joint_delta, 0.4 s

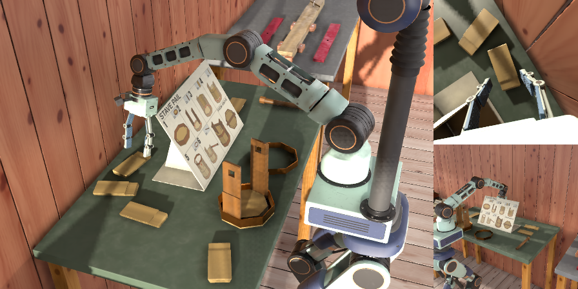R joints 10 58 8 56 10 65 96, 702 -1 880, 7 26 -96, 96 -28 -1, 77. Torso joints 321. Base. Camera -91 1204 1856, 32 -76 -57, -93 -37 -3

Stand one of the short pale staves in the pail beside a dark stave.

R595528572501564504362500 B500500500
